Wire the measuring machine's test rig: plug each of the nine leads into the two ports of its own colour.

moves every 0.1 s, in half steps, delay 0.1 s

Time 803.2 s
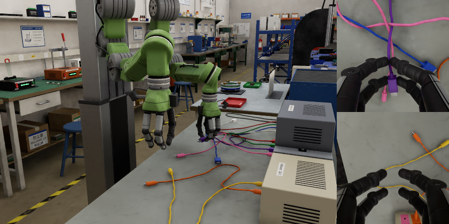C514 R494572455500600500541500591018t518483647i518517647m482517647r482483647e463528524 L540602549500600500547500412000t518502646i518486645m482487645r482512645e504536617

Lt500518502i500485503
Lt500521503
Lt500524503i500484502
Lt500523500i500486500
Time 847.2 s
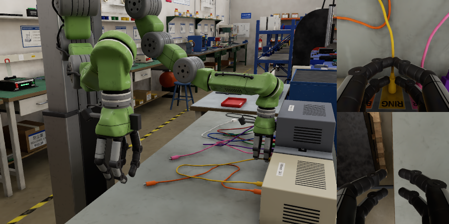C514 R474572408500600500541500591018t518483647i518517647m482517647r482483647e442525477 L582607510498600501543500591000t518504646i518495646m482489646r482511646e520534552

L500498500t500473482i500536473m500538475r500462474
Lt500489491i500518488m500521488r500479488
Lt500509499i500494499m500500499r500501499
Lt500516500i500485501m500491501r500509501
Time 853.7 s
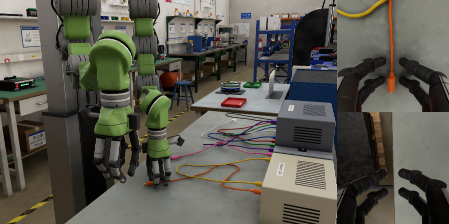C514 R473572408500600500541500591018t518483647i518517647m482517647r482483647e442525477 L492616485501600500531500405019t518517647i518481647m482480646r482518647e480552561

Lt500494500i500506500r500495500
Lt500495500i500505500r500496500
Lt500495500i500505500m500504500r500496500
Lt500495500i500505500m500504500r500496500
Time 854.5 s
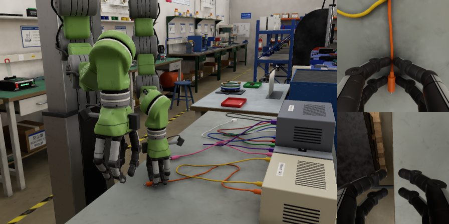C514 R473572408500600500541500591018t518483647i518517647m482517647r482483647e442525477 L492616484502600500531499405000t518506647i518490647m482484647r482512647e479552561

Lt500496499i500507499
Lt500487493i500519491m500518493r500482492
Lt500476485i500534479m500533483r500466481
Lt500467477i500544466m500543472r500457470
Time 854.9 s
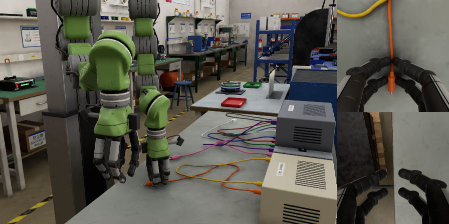C514 R473572408500600500541500591018t518483647i518517647m482517647r482483647e442525477 L492616484502600500531499405000t518505648i518490647m482486646r482510646e479552561

Li500543467
L499508507t500469478i500542468r500460471
L500492509i500541469r500461472
L500472509501500502500
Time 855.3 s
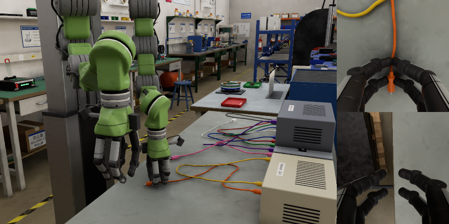C514 R473572408500600500541500591018t518483647i518517647m482517647r482483647e442525477 L492616484502600500531499405000t518504647i518493646m482487645r482508645e479552561

L499448503
L499440503499500503500
L499444503
L499458503
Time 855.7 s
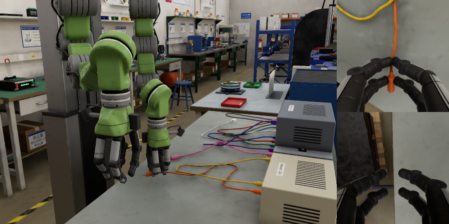C514 R473572408500600500541500591018t518483647i518517647m482517647r482483647e442525477 L492606485500600499531499405000t518504647i518493646m482487645r482508645e480551561

L499478503
hold
hold
hold
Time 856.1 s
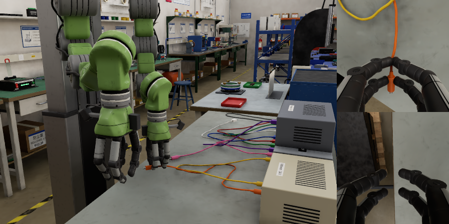C514 R473572408500600500541500591018t518483647i518517647m482517647r482483647e442525477 L492602485500600500531500405000t518504647i518493646m482487645r482508645e480551561

L499478503
L499454503
L498430501
L499418503
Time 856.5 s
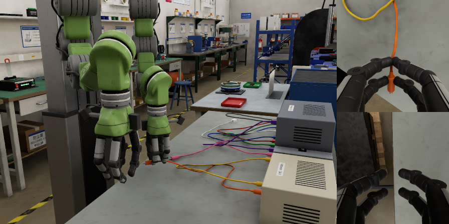C514 R473572408500600500541500591018t518483647i518517647m482517647r482483647e442525477 L492596485500600500531499405000t518504647i518493646m482487645r482508645e480550560

L500410500
L501414502
L499430503
L499450503503494501500
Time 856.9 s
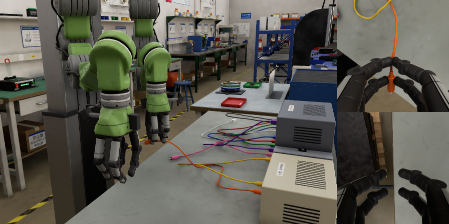C514 R473572408500600500541500591018t518483647i518517647m482517647r482483647e442525477 L492580485500600499531499405000t518504647i518493646m482487645r482508645e480543557

L499474503503462501500
L499490503501426502500
L499500503500408500500
L499500503500406500500
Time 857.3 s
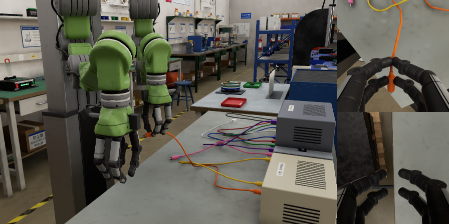C514 R473572408500600500541500591018t518483647i518517647m482517647r482483647e442525477 L492574485500600500562500421000t518504647i518493646m482487645r482508645e480537557

L499500503500406500500
L499498503500404500500
L499498503500404500500
L502498504500410500500
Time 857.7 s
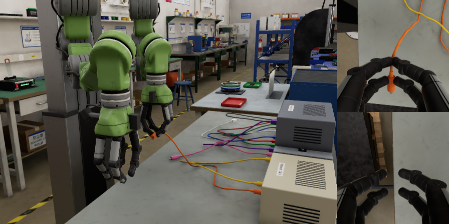C514 R473572408500600500541500591018t518483647i518517647m482517647r482483647e442525477 L492574485500600500597500478000t518504647i518493646m482487645r482508645e480534558

L524498509500432500500
L550500517500456500500
L575500524500466500500
L590500528500464500500
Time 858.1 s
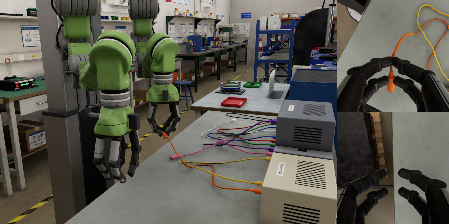C514 R473572408500600500541500591018t518483647i518517647m482517647r482483647e442525477 L498574487500600500598500522000t518504647i518493646m482487645r482508645e481531559

L596498530500462500500
L596498530502460499500
L596500530502460499500
L596500530502460499500
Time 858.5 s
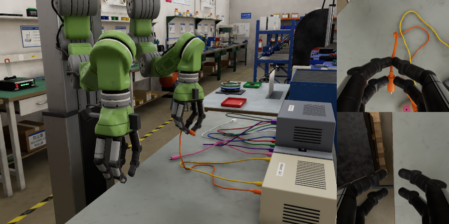C514 R473572408500600500541500591018t518483647i518517647m482517647r482483647e442525477 L518574493499600501588501548000t518504647i518493646m482487645r482508645e486530560

L598498529501460497500
L598498529501460497500
L596498530500460500500
L596498530500460500500
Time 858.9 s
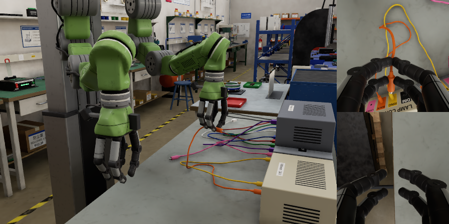C514 R473572408500600500542500591018t518483647i518517647m482517647r482483647e442525477 L536574498498600501573500568000t518504647i518493646m482487645r482508645e493528558

L596500530499460498500
L594504527501462497500
L580524520501470497500
L561546511499480498500
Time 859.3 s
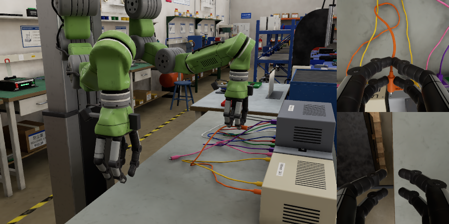C514 R473572408500600500541500591018t518483647i518517647m482517647r482483647e442525477 L559575504497600501548500588000t518503646i518493646m482487645r482508645e503526556

L539564504499490498500
L522570496499496498500
Re502502499 L514574493e511504490
L514572491
